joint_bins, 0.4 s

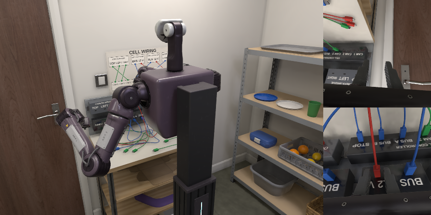R joints 87 16 -88 64 -68 -27 134, 695 -68 219, 51 -2 -86, 2 100 0, 26. L joints -14 32 35 120 -70 -30 59, 487 368 209, 74 -18 -64, 23 97 0, 31. Torso joints 788. Base. Camera -786 538 792, 82 -45 -36, -49 -87 -2

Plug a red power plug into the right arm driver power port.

131 136 131 149 117 125 142 59 128 129 128 129 127 128 129 71 127 128 128 128
